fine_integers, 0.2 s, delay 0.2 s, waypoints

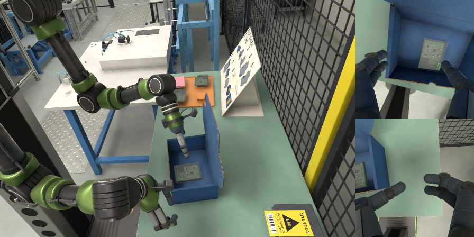R 497 -289 132, 50 1 -87, 1 -100 0, 30, tips 0 -24 130, 12 23 131, -12 23 131. L 527 0 111, 17 3 -98, 19 -98 0, 101, tips 0 59 145, 12 -58 146, -12 -58 147. Base. Camera 577 -667 788, -7 77 -64, 100 0 -10
49728,-28891,13168,-30322,-150,-8089,3026,0,-2399,12956,1151,2324,13097,-1152,2349,13067,52710,23,11083,-31013,-3046,-2723,10063,0,5944,14527,1151,-5812,14646,-1152,-5846,14680,0,0,0

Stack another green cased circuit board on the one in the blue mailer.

49741,-28857,13175,-30330,-149,-8089,2995,0,-2411,12860,1152,2381,13085,-1151,2391,13058,50411,16262,11262,-29810,-8002,-2503,10105,0,5977,14520,1152,-5843,14619,-1151,-5854,14601,-33,4,1
